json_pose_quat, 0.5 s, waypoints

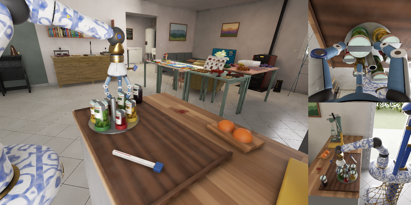R 513 225 123, 0 0 -100, -49 -87 0, 76, tips 0 -47 147, 40 24 147, -39 23 146. Base. Camera 244 -432 366, 54 75 -38, 81 -58 3
{"arm": {"position": [0.513, 0.225, 0.123], "rotation": [0.001, 0.968, -0.252, -0.002], "gripper": 0.076, "thumb": [0.000, -0.047, 0.147], "index": [0.040, 0.024, 0.147], "middle": [-0.039, 0.023, 0.146]}, "base": [0.000, 0.000, 0.000]}

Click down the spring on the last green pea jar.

{"arm": {"position": [0.512, 0.224, 0.145], "gripper": 0.064, "thumb": [0.000, -0.038, 0.147], "index": [0.033, 0.019, 0.147], "middle": [-0.033, 0.019, 0.146]}}
